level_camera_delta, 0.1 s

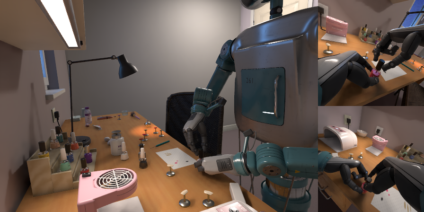R 129 271 625, 20 92 -33, -84 -2 -54, 11, tips 14 29 124, 15 65 125, 7 45 64. L 134 318 616, -23 47 85, 97 0 26, 11, tips 16 -29 124, 15 -65 125, 6 -45 63. Camera 339, -1 17 99, 100 5 0

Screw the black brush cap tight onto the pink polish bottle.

R501499499517454515501t500499500i500500500m500500504 L500500500500500500489t502479493i504523492m500500500
